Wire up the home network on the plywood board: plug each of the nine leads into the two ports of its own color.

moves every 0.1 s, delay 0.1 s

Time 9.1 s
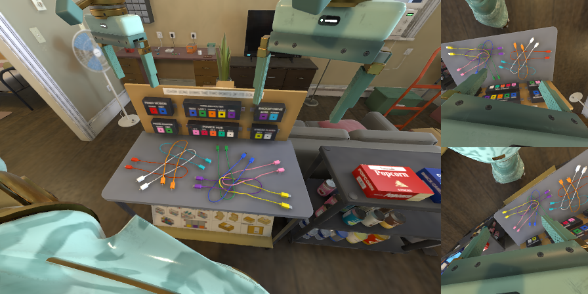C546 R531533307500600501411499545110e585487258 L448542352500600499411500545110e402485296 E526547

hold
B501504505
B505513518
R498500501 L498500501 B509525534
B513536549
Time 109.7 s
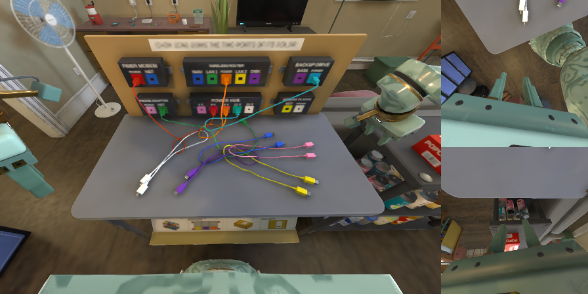C551 R621585331548587515471500596034e631520263 L422562281487598483580500441034e367518253 E500551

B500514500
B500524500
B500533501
B501541502
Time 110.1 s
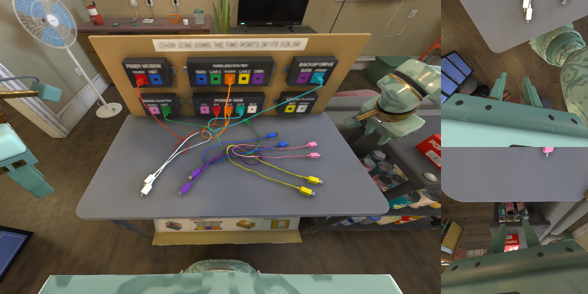C551 R621585331547587515471500596034e629520263 L422562281487598483580500441034e365518253 E500551

B501547502
B501552501
B501556501
B500557502
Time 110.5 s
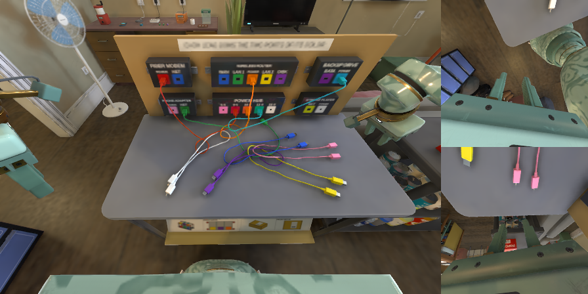C551 R621585331547587515471500596034e631520263 L422562281487598483580500441034e367518253 E500551

B500555502
B501554502
B501549501
B500543501
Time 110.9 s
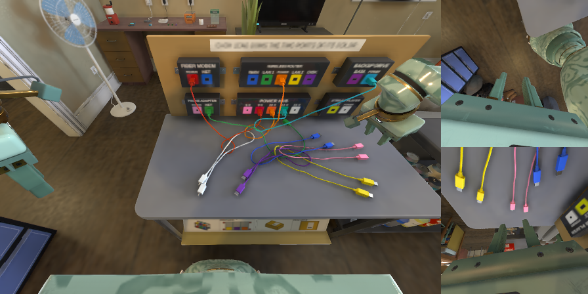C551 R621585331548587515471500596034e629520263 L422562282487598483580500441034e365518254 E500551

B500536501
B500526501
B500517501
B500508501
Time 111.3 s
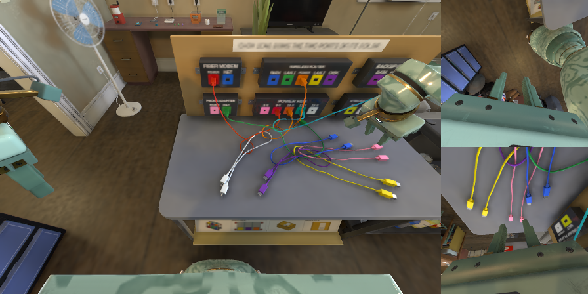C551 R621585331548587515471500596034e632520263 L422562282488598483580500441034e368518254 E500551

hold
hold
hold
hold
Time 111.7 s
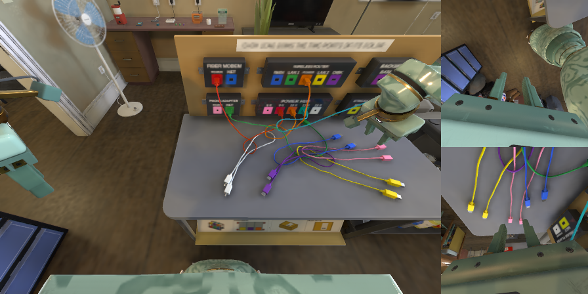C551 R621585331548587515471500596034e631520263 L422562281487598483580500441034e367518253 E500551

hold
hold
hold
R503505507
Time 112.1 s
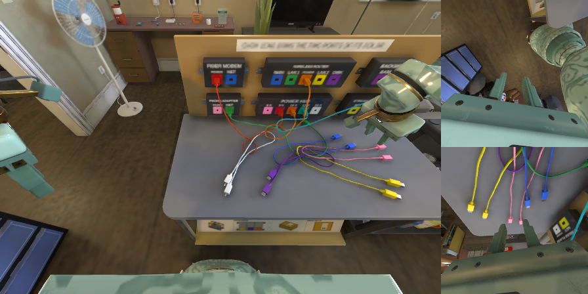C551 R621585331548587515471500596034e631520263 L422562281487598483580500441034e367518253 E500551

R506512516
R508519526
R510524533
R509528537500501500500
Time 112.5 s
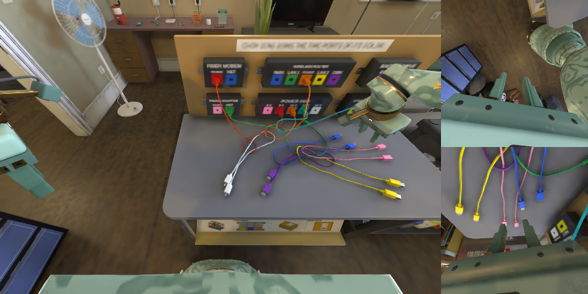C551 R624591340548587514472500596034e629521268 L422562281487598483580500441034e367518253 E500551

R506529539
R498525535
R492520527
R490513517
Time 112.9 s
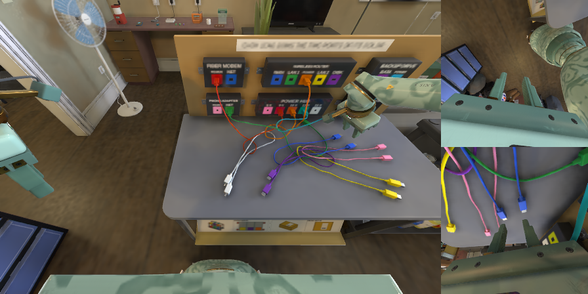C551 R625603355548587513473501596034e620527282 L422562281487598483580500441034e367518253 E500551

R492507510
R495503505
R498501502
hold
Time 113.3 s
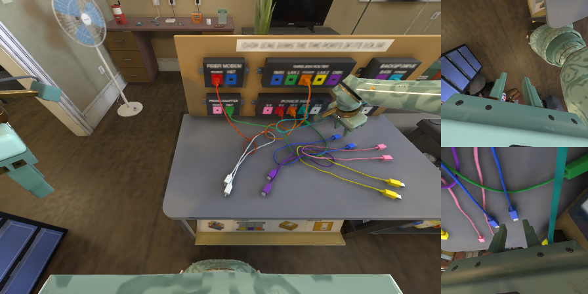C551 R622606359548587514472500596034e616530288 L422562281487598483580500441034e367518253 E500551

hold
hold
R501509501500498500500
R503518502500496500500
R503520501
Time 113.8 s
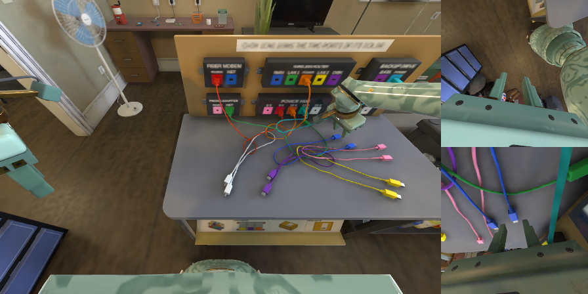C551 R622609360547587515470500596034e615531288 L422562282487598483580500441034e368518254 E500551

R501516500
R500510500
R500504500
hold
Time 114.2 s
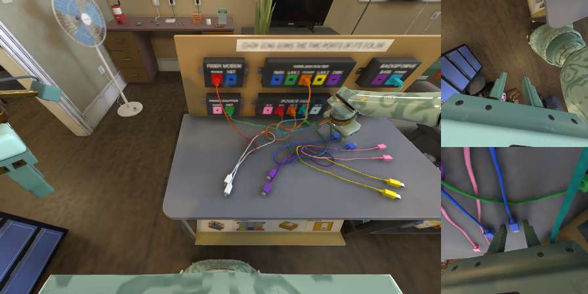C551 R623615360547587515469500595034e615535289 L422562281487598483580500441034e367518253 E500551

hold
R500500499500500500466
hold
hold
hold
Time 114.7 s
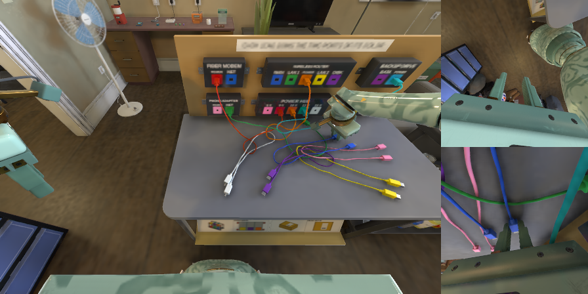C551 R623615360547587516469500595016e615535289 L422562281487598483580500441034e367518253 E500551

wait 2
R500492492
R499482483
R495472475500499500500
R489465471499498501500
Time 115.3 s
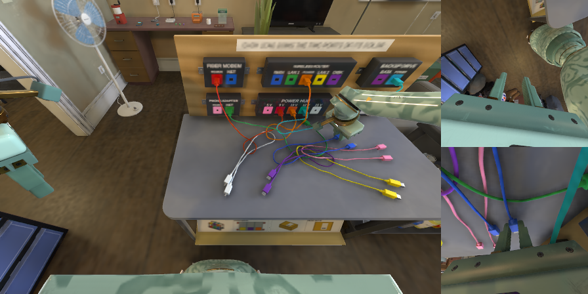C551 R623610355547587516469500595016e620530283 L422562281487598483580500441034e367518253 E500551

R478461472498494502500
R467461475498490502500
R458464480498486503500
R452468484497484503500
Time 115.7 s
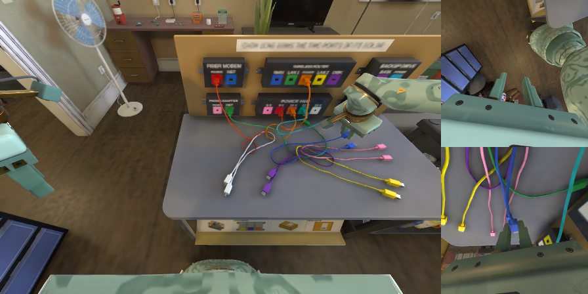C551 R614596345544588519460500592016e624523276 L422562281487598483580500441034e367518254 E500551

R450473487497483503500
R448476489498482503500
R446477491499482502500
R445478492500482502500
